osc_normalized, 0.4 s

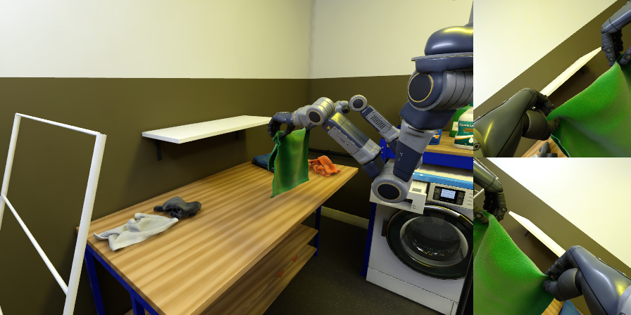R 560 -107 1163, 53 17 -83, 79 25 56, 4, tips 16 34 125, 21 53 126, 1 52 128, -13 48 122, -28 49 110. L 560 109 1162, 53 -17 -83, -79 26 -56, 3, tips 19 -42 123, 22 -64 124, 9 -56 129, -13 -54 122, -28 -56 109. Base. Camera 46 945 1354, 64 -72 -28, -75 -66 -3

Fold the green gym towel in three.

[0.000, 0.000, 0.000, 0.000, 0.000, 0.000, 1.00, 0.000, 0.000, 0.000, 0.000, 0.000, 0.000, 0.000, 0.000, 0.000, 0.000, 0.000, 0.000, 0.000, 0.000, 0.000, 0.000, 0.000, 0.000, 0.000, 0.000, 0.000, 1.00, 0.000, 0.000, 0.000, 0.000, 0.000, 0.000, 0.000, 0.000, 0.000, 0.000, 0.000, 0.000, 0.000, 0.000, 0.000, 0.000, 0.000, 0.000]
